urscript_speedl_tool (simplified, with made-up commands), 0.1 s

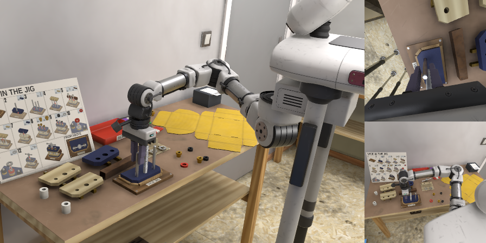R -95 631 1217, 0 100 0, -77 0 64, 21. Base. Camera 1547, 3 37 93, 100 -9 0

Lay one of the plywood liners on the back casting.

speedl(in_tool([-0.001, 0.002, -0.049, 0.00, 0.00, 0.00]), a=5)
rq_move(206)
set_base([0.000, 0.000, 0.00])
